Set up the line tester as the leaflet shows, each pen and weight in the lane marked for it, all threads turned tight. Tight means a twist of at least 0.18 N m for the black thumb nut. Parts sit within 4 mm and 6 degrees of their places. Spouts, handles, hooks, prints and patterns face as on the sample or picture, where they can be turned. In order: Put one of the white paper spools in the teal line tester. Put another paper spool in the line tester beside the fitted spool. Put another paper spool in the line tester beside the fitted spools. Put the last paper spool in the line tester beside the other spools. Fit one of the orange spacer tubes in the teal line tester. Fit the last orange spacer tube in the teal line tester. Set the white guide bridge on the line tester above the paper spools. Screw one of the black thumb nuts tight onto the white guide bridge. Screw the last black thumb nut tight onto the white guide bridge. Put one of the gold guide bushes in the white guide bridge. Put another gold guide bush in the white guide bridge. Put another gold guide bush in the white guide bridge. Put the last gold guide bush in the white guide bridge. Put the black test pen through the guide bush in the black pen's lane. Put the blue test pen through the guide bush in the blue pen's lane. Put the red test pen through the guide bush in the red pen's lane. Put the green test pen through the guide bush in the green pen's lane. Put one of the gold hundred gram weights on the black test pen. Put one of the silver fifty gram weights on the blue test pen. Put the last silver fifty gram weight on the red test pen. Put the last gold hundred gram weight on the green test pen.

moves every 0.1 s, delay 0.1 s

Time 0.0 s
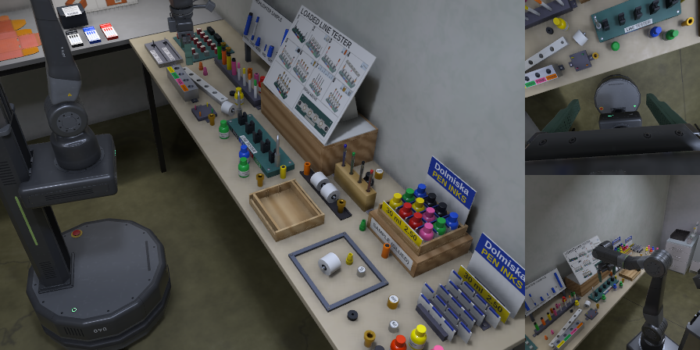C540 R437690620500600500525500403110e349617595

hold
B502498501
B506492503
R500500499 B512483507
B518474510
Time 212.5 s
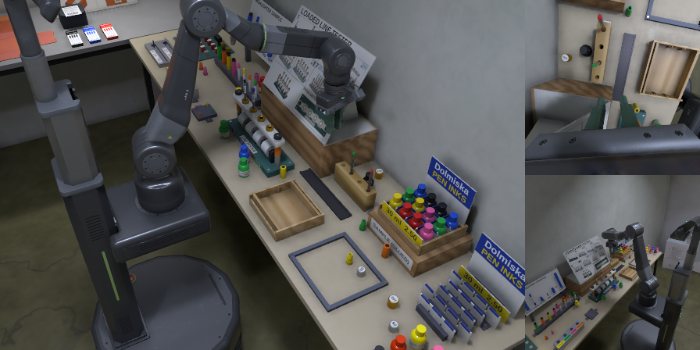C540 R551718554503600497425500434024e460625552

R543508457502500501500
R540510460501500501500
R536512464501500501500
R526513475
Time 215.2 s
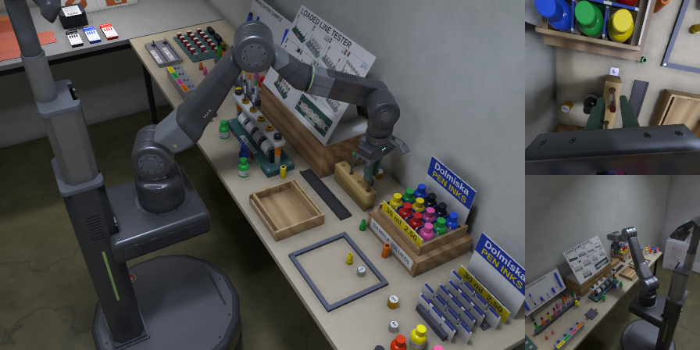C540 R575741531500600500425500434024e491644544

R499498501500500500500
R499499500500500500497
R499499500500500500500
R499499500500500500497
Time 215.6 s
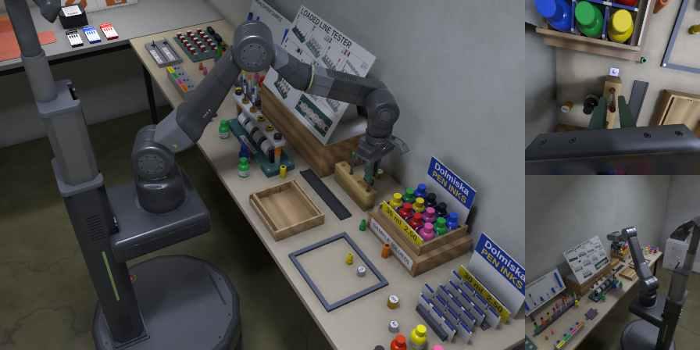C540 R575741531500600500425500434018e491644544

hold
R498499501500500500497
hold
R499499500500500500497
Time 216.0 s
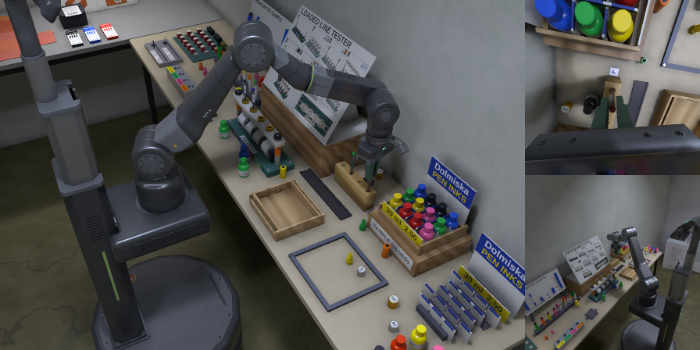C540 R575741531500600500425500434012e491644544

R499499500
R499499500500500500497
hold
hold
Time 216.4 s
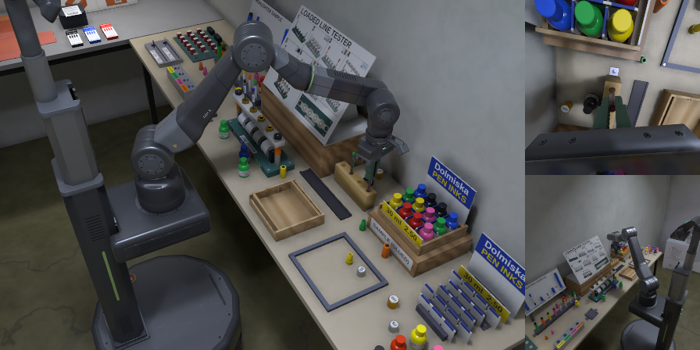C540 R575741531500600500425500433008e491644544

R499498500
R499491500
R499481500
R499466500500500499500
R499454501
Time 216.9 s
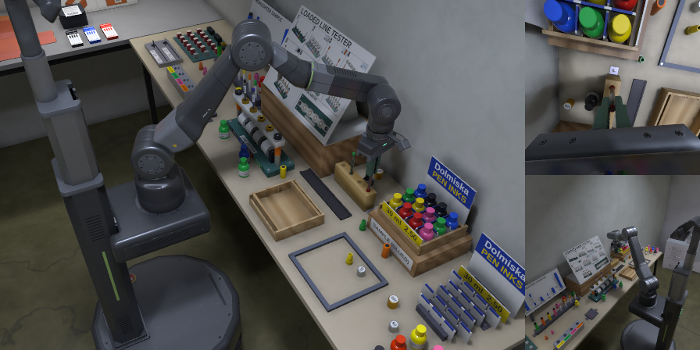C540 R575737531500600500425500433008e490643544

R498450501
R496453503
R487463511500497500500
R476475520500491500500
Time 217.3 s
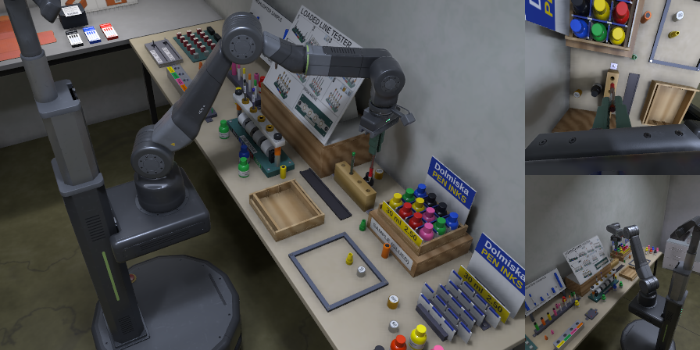C540 R574716532500600500426500433008e484639544

R465484530500478500500
R459489535500465501500
R459492535500456501500
R462494532500452500500
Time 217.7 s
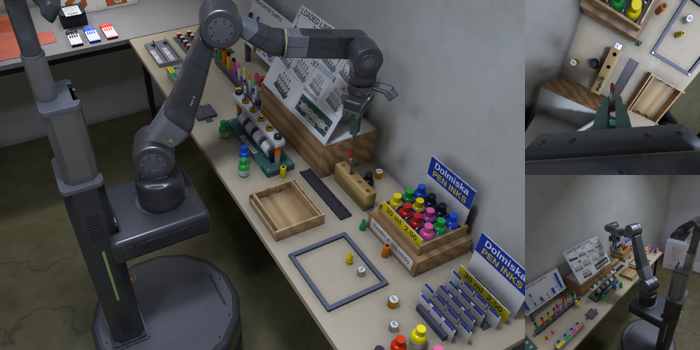C540 R559709544500600500457500410008e471630548

R464495530500450500500
R465495530500450500500
R465495530500450501500
R464495529500450501500
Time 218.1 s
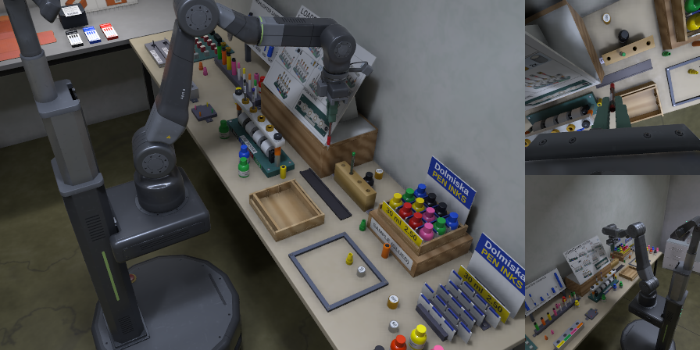C540 R544707558500600500529500404008e457624551

R464495529500450500500
R465494530500450500500
R465494530500450500500
R465495529500450501500
